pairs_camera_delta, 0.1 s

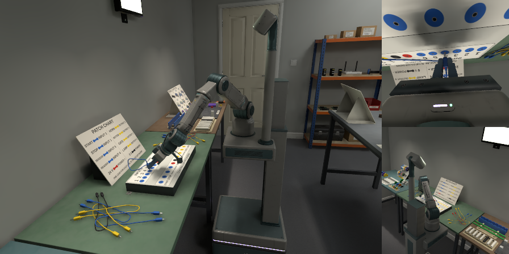R -207 197 1174, -65 66 39, -23 31 -92, 11. Base. Camera 639, -5 -95 -32

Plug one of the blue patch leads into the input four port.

position x=+0 y=+4 z=+1 rotation rx=+0.1 ry=+0.3 rz=-0.6 grip=-4 | base forward=+0 left=+0 turn_left=+0.0
